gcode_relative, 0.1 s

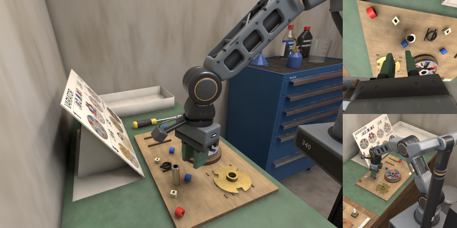R 552 29 95, 8 2 -100, 58 -82 3, 27. Camera 632 417 403, -7 -90 -42, -99 10 -5

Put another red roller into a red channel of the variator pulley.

G91 G1 X8.9 Y18.1 Z-4.5 A-0.8 B1.1 C2.4 S27.2
